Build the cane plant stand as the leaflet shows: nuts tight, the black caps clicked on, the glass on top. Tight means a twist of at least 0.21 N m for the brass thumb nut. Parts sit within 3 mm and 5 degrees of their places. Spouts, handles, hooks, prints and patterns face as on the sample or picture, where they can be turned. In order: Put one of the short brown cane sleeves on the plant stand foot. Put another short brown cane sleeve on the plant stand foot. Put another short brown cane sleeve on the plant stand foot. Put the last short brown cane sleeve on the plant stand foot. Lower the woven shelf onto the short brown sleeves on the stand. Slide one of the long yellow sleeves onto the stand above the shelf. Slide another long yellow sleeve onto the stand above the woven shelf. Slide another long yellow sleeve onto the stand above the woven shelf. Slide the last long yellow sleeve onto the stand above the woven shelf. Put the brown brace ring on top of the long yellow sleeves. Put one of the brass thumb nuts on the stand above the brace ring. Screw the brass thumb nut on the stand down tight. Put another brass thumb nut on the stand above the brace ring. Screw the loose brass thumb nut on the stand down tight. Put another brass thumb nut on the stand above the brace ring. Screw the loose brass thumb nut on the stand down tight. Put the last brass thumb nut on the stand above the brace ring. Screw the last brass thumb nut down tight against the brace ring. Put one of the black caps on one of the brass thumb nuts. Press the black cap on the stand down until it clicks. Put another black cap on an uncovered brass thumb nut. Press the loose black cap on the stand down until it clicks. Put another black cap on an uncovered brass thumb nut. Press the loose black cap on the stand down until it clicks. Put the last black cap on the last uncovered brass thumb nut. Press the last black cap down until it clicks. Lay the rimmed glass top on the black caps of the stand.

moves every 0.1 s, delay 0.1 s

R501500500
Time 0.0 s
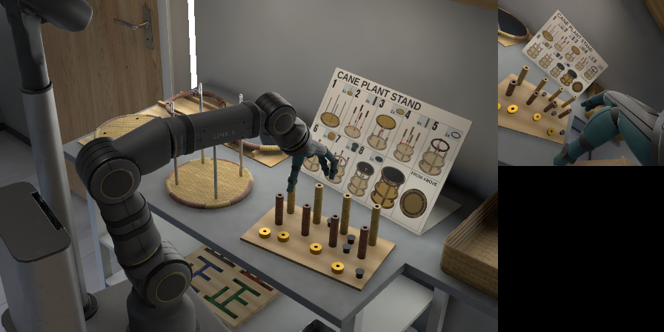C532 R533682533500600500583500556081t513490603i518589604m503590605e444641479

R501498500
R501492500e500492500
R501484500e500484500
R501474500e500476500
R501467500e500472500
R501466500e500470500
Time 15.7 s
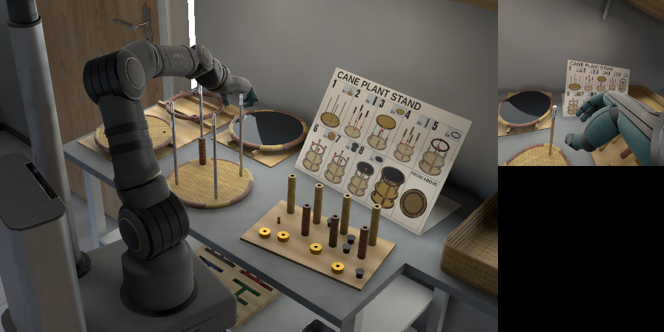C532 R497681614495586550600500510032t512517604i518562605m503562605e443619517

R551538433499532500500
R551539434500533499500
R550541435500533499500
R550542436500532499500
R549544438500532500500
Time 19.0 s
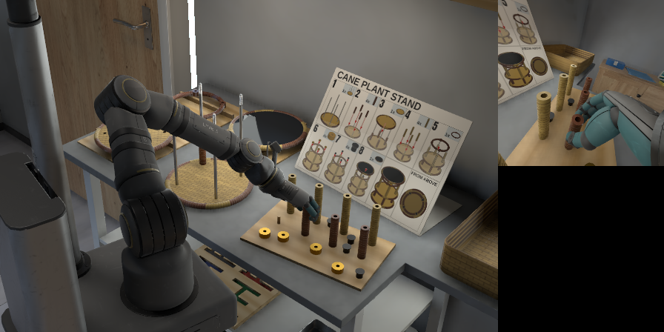C532 R536727569534587537573500432025t513520604i518559605m503557605e440644543

Rt500503500i500496500m500495500
Rt500503500i500496500m500495500
Rt500503500i500496500m500495500
Rt500499500i500496500m500499499
Ri500495500m500500499
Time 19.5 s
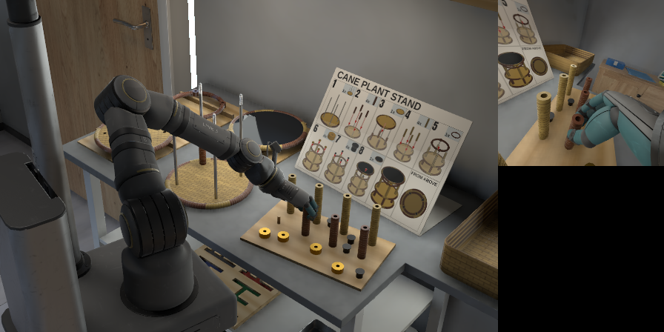C532 R536727569534587537573500432016t513523604i518553605m503551606e440644543

Ri500495500
Rt500502500i499500500
R501499500t500505499i499500499m500499500
R501490500
R501479500i500498499
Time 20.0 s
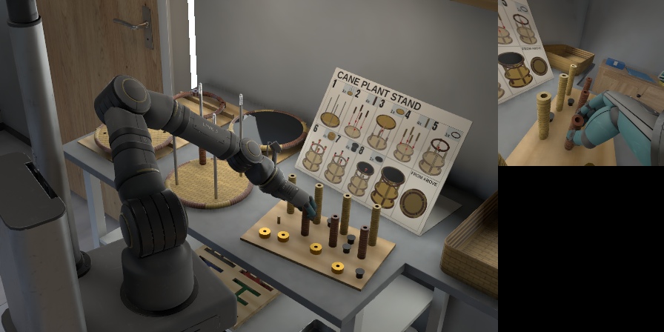C532 R536727569534587537573500432016t513522604i517551605m503551605e440644543

R500469500m500498500
R500461500500499500500t500502500
R498450501500496500500
R496437502500492500500e496461463
R490425506500489500500e494456453
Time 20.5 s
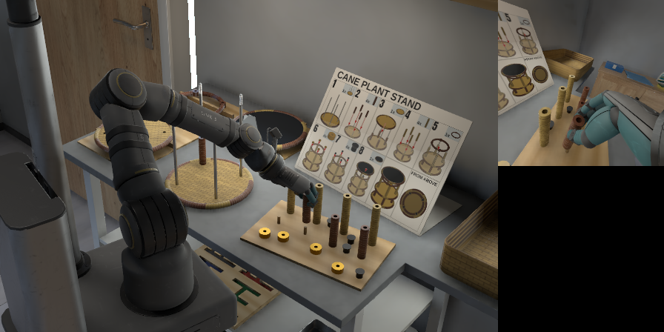C532 R536714569533587537574500433015t512523605i518551605m503550606e438634536

R483418510500487500500e493457445
R474416516500486500500
R465419521500486500500
R455424527500486500500e494476447
R447431532500486500500e500480452
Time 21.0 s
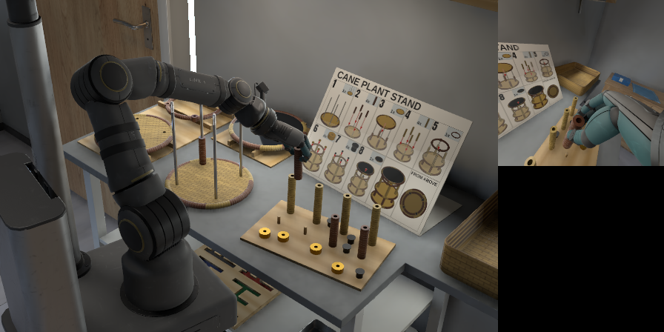C532 R529687574527586542584500445015t512523605i518551605m503550606e435622519

R440439537500485500500e504484460
R436446540500485500500e503490472
R431454543500485500500e501494483
R427462545500485500500e501497493
R424470547500485500500e500500502
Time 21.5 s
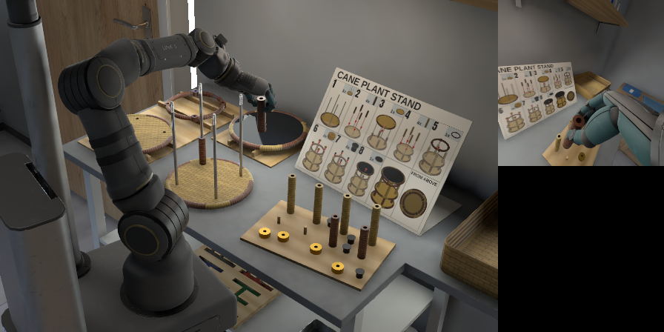C532 R504662589518587546593500464015t512523605i518550605m503550606e435616504

R423477548500485501500e500503510
R422484549500485501500e498506517
R422491549500485501500e497509522
R424501547500486501500e495511525
R431509543500487501500e494513526
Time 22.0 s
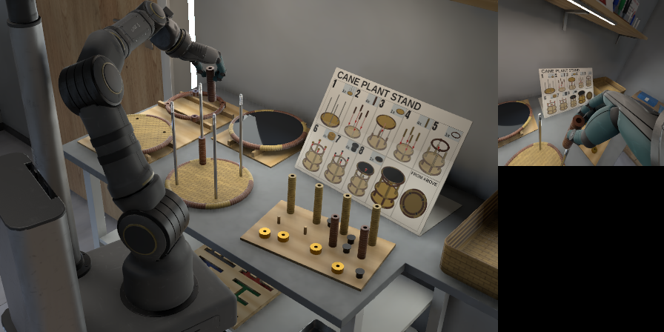C532 R474655608509587549598499482015t512523605i518550605m503550606e434619510

R445514534501489501500e495512523
R460514525501491501500e495510517
R477510515e497507510
Re498504506
R496502503500499500500
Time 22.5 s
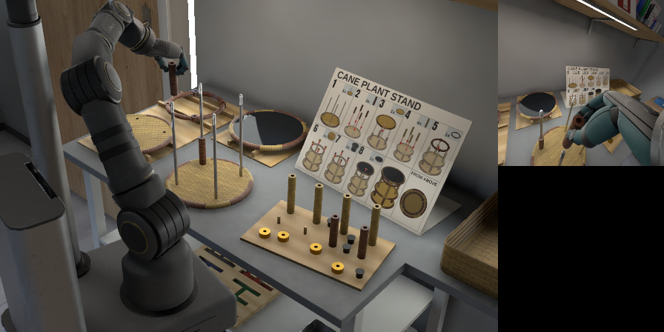C532 R456659619503587550600500494015t512523605i518550605m503550606e432622517

hold
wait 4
R502499499
R503499499
hold
hold
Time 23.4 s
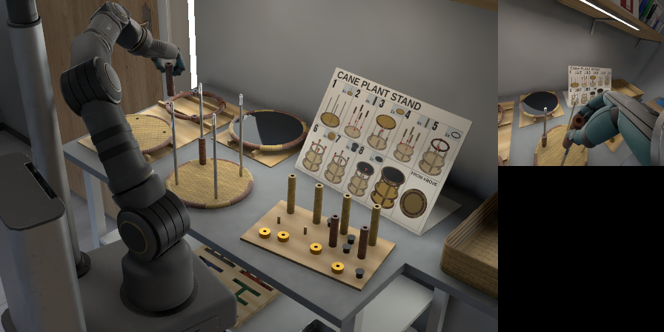C532 R455659620503587550600500495015t512523605i518550605m503550606e432623517

hold
hold
R502503500497500501500
R502507501494500502500
R502511501493500502500
R501513501
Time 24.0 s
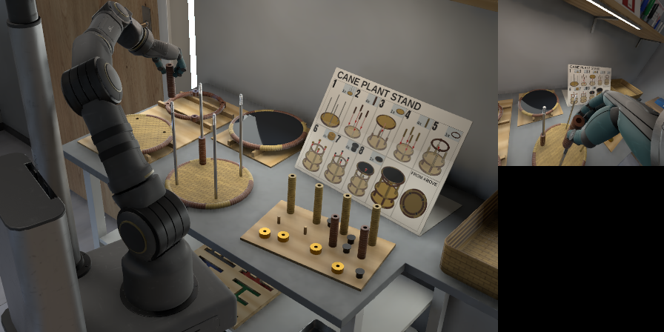C532 R455661620502588547600500494015t512523605i518550605m503550606e432623518

R502514500497500501500
R501516499
R502525499
R501536499
R501549500
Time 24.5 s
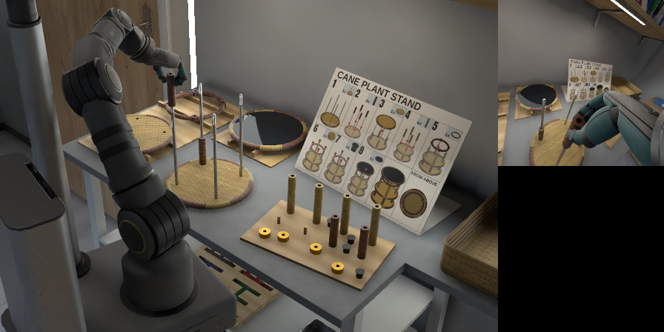C532 R455667620501590544600501495015t512523605i518550605m503550606e432624520

R501559500
R501566499
R502570499
R502571499500500500500
R502572499
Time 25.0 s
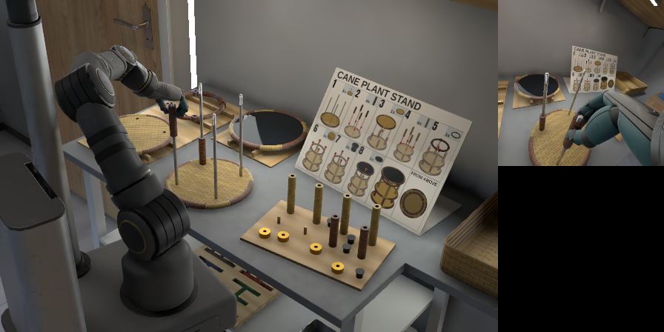C532 R455690620501590544600501495015t512523605i518550605m503550606e428628522

R501571499
R501570499
R501562499t501504499i500499500m500499499
R502552499
R502539499
